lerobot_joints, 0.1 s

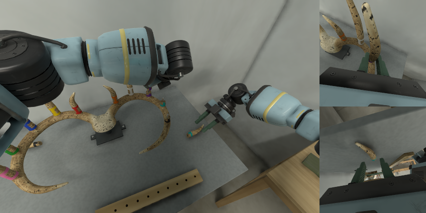R joints 99 38 -88 62 -49 79 -101, 551 -192 50, -30 68 -67, -91 -40 -1, 41. L joints 130 2 -103 76 -115 97 -69, 629 41 232, 53 42 -74, 62 -78 0, 21. Torso joints 393. Base. Head 0 46. Camera 200 0 538, 70 0 -72, 0 -100 0
{"right_j1.pos": 99.3, "right_j2.pos": 37.8, "right_j3.pos": -88.4, "right_j4.pos": 61.9, "right_j5.pos": -49.0, "right_j6.pos": 78.7, "right_j7.pos": -101.2, "right_grip.pos": 38, "left_j1.pos": 129.6, "left_j2.pos": 1.7, "left_j3.pos": -102.7, "left_j4.pos": 75.6, "left_j5.pos": -115.3, "left_j6.pos": 96.7, "left_j7.pos": -69.4, "left_grip.pos": 19, "t1.pos": 392.8, "forward.pos": 0.0, "left.pos": 0.0, "turn_left.pos": 0.0, "pan.pos": -0.1, "tilt.pos": 45.7}

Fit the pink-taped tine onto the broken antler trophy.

{"right_j1.pos": 99.4, "right_j2.pos": 37.8, "right_j3.pos": -88.4, "right_j4.pos": 61.9, "right_j5.pos": -49.0, "right_j6.pos": 78.6, "right_j7.pos": -101.2, "right_grip.pos": 38, "left_j1.pos": 129.5, "left_j2.pos": 1.7, "left_j3.pos": -102.8, "left_j4.pos": 75.1, "left_j5.pos": -115.4, "left_j6.pos": 96.5, "left_j7.pos": -69.7, "left_grip.pos": 1, "t1.pos": 392.8, "forward.pos": 0.0, "left.pos": 0.0, "turn_left.pos": 0.0, "pan.pos": -0.1, "tilt.pos": 45.7}
